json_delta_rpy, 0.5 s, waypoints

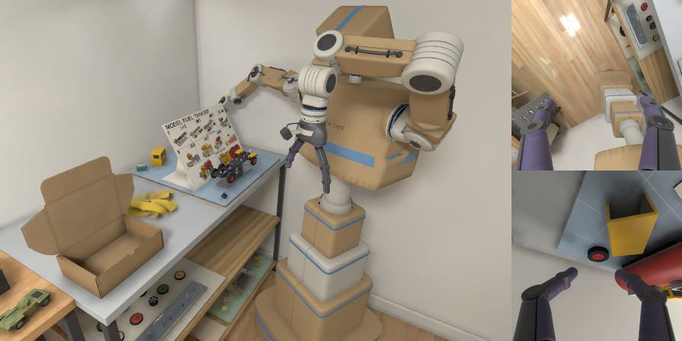R 231 -841 70, 55 -33 -77, 51 86 0, 57, tips 0 -37 146, 0 36 146. L 364 187 325, 0 0 -100, 0 -100 0, 126, tips 0 75 146, 0 -74 147. Base. Camera 849 695 690, -48 -74 -46, -85 53 3

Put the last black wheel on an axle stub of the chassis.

{"right": {"position": {"x": 20.7, "y": -10.5, "z": -45.9}, "rotation": {"roll": 0.1, "pitch": 0.0, "yaw": -0.5}, "thumb": {"thumb_x": 0.0, "thumb_y": -0.4, "thumb_z": 0.0}, "index": {"index_x": 0.0, "index_y": 0.3, "index_z": 0.0}}, "left": {"position": {"x": 0.0, "y": 0.1, "z": -0.1}}, "base": {"forward": -0.1, "left": -0.3, "turn_left": 0.0}}
